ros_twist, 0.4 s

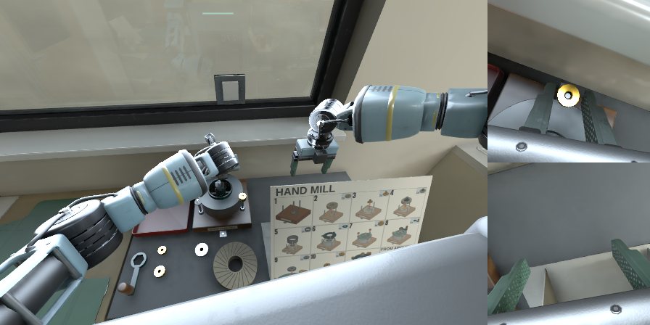R 486 -321 961, -2 -1 -100, -12 -99 1, 97. L 593 -33 923, 60 2 -80, 3 -100 0, 32. Base. Head -12 45. Camera 108 -18 1434, 69 -15 -71, -21 -98 0

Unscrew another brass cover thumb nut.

right_twist: {linear: {x: 0.000, y: 0.000, z: 0.000}, angular: {x: 0.00, y: 0.00, z: 0.00}}
right_gripper: {position: 0.097}
left_twist: {linear: {x: 0.003, y: 0.007, z: 0.001}, angular: {x: -0.01, y: -0.02, z: -1.28}}
left_gripper: {position: 0.016}
cmd_vel: {linear: {x: 0.000, y: 0.000}, angular: {z: 0.000}}
head: {pan: 0.00, tilt: 0.00}
